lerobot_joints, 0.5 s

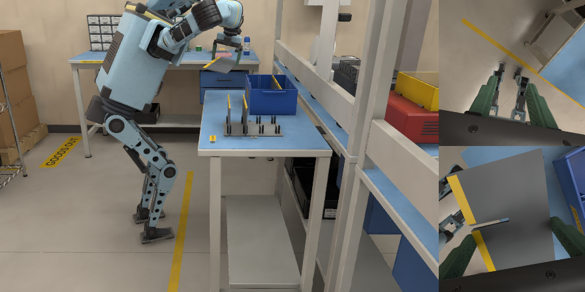R joints 0 119 44 125 127 -85 -2, 354 -288 1051, -14 11 -98, 79 -59 -17, 107. L joints 146 22 -78 97 -61 107 -98, 413 68 1177, 1 0 -100, 1 -100 0, 42. Torso joints 392. Base. Camera -334 -1858 1348, 36 85 -40, 92 -39 1
{"right_j1.pos": -0.1, "right_j2.pos": 118.7, "right_j3.pos": 43.7, "right_j4.pos": 125.4, "right_j5.pos": 127.5, "right_j6.pos": -85.2, "right_j7.pos": -2.3, "right_grip.pos": 97, "left_j1.pos": 146.5, "left_j2.pos": 22.1, "left_j3.pos": -78.4, "left_j4.pos": 96.8, "left_j5.pos": -60.6, "left_j6.pos": 107.3, "left_j7.pos": -97.7, "left_grip.pos": 38, "t1.pos": 391.5, "forward.pos": 0.0, "left.pos": 0.0, "turn_left.pos": 0.0}

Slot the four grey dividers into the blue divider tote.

{"right_j1.pos": -7.5, "right_j2.pos": 125.1, "right_j3.pos": 44.6, "right_j4.pos": 113.9, "right_j5.pos": 143.4, "right_j6.pos": -74.3, "right_j7.pos": 11.8, "right_grip.pos": 76, "left_j1.pos": 144.7, "left_j2.pos": 22.6, "left_j3.pos": -76.4, "left_j4.pos": 97.6, "left_j5.pos": -60.6, "left_j6.pos": 103.2, "left_j7.pos": -97.2, "left_grip.pos": 38, "t1.pos": 391.5, "forward.pos": -0.1, "left.pos": 0.0, "turn_left.pos": 0.0}
